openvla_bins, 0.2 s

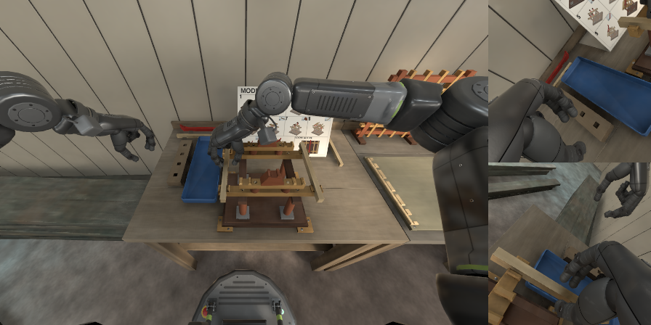R -47 -4 464, -2 65 76, -100 -3 0, 23, tips 15 28 125, 24 66 126, 7 66 125, -10 41 66, -21 40 59. L -288 -31 459, 0 66 75, -42 68 -60, 34, tips 15 -22 124, 23 -71 125, 7 -71 125, -10 -40 66, -22 -39 59. Base. Head 0 45. Camera 1348, 0 -66 -75

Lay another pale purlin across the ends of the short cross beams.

157 120 120 128 131 131 61 128 128 128 128 128 128 128 128 128 128 128 128 128 127 129 128 128 128 128 128 128 91 128 128 128 128 128 128 128 128 128 128 128 128 128 128 128 128 128 128 128 128
